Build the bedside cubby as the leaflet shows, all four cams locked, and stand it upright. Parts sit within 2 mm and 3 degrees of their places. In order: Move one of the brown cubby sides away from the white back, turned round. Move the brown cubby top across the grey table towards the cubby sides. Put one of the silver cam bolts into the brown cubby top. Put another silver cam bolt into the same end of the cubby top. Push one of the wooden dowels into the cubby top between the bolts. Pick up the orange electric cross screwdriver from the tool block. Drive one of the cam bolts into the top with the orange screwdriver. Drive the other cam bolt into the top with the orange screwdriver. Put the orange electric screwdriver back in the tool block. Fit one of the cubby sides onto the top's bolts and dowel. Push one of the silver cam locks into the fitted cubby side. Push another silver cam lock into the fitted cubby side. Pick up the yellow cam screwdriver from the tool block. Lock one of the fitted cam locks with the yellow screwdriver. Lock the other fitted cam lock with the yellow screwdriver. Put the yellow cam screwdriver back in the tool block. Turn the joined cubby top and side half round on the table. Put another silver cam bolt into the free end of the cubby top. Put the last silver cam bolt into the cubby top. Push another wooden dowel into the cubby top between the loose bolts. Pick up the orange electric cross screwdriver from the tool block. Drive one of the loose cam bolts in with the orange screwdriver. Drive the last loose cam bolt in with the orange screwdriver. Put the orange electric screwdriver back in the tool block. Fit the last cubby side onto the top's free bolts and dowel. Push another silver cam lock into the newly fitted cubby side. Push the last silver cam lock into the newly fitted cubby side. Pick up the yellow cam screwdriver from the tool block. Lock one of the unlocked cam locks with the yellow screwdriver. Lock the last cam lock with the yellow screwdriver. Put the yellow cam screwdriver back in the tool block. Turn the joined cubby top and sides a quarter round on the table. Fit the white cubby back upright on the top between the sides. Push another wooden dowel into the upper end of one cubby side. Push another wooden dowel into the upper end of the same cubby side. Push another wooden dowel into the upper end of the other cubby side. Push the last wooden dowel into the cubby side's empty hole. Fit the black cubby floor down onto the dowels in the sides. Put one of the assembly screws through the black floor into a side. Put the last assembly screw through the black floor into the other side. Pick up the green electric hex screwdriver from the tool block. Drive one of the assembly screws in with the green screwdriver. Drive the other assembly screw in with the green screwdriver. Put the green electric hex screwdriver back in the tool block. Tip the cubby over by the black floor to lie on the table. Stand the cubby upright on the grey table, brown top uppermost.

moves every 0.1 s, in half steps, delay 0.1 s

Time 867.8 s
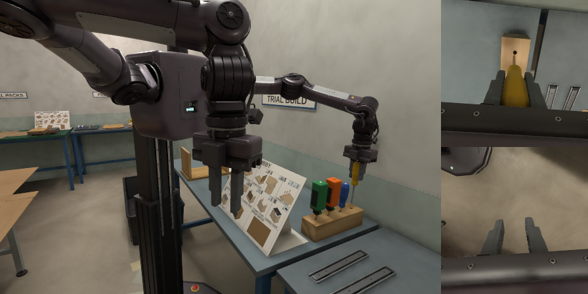C513 R500545342500600500582500442030e427463339 L638583467498600499541500409027e572490495

hold
R498494500e508492500 L496492503e500498488
R496480501e508480500 L496480503e500486488
R496464503e508468498 L494464501e500474488
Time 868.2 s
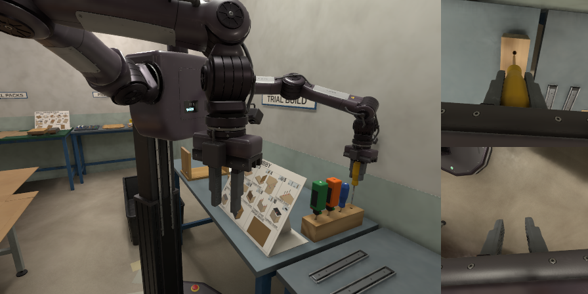C513 R500545342500600500582500442030e427462339 L638583467498600499541500409027e572490496

R496456503e508460498 L492454502e500466488
R496456501e510458500 L493454503e500464488
R498464500e510462500 L494464503e499470486
R498482500e510474498 L494480503e499486484
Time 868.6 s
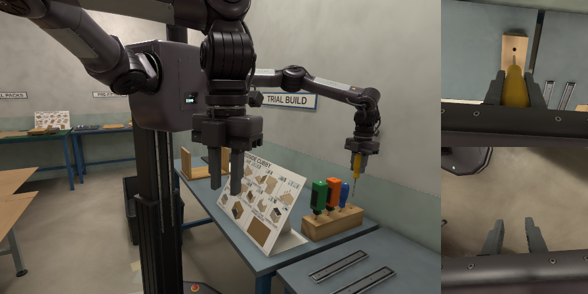C513 R500536342500600500582500442030e427454339 L638574467498600499541500409027e572481496

L494494501
hold
hold
hold
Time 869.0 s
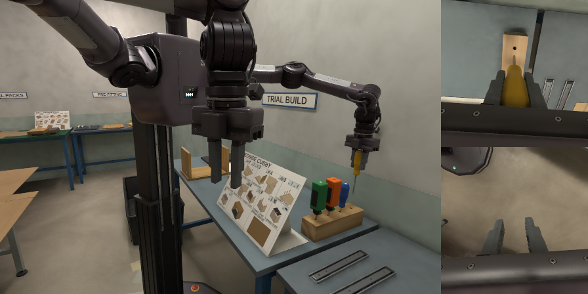C513 R500534342500600500582500442030e427451339 L638572467498600499541500409027e572479495

L485480509
L476462515
L470444522
L461432528
